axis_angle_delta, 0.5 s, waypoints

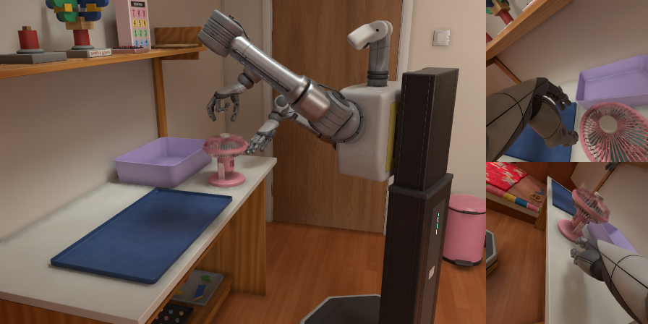R 615 -137 57, 0 1 -100, 10 99 1, 39, tips 30 105 101, 29 155 104, 5 165 111, -19 157 105. L 561 192 282, 19 0 -98, -64 -76 -12, 54, tips 13 -16 134, 25 -86 136, 6 -86 135, -11 -44 70. Base. Camera -539 1296 594, 64 -70 -30, -74 -67 -3

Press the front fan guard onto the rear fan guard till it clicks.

right position: 0.3 -0.4 0.3; rotation: -0.94 -0.16 -0.29 0.3; thumb: 0.0 -0.1 0.1; middle: 0.0 0.0 0.0; ring: 0.1 -0.1 0.0
left position: -5.2 5.8 3.4; rotation: 0.06 -1.00 -0.03 10.0; gripper: 5.3; thumb: 0.0 0.0 0.0; index: 0.0 0.1 -0.1; middle: 0.0 0.0 0.0; ring: 0.0 0.0 0.0
base: 0.0 0.0 0.0
